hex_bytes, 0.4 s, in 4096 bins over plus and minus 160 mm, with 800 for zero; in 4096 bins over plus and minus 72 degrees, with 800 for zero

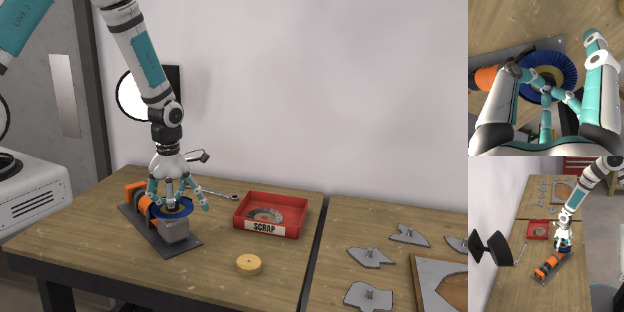R -167 496 904, 0 100 0, -50 0 -87, 16, tips 0 -17 132, 89 -29 145, 10 13 131, -8 12 130, -89 -29 145. Base. Camera 1480, 0 37 93, 100 0 0

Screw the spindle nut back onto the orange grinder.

8007FB7F58017F37C9E3D80079D8348008008008378448287DB84682C800800800800800800
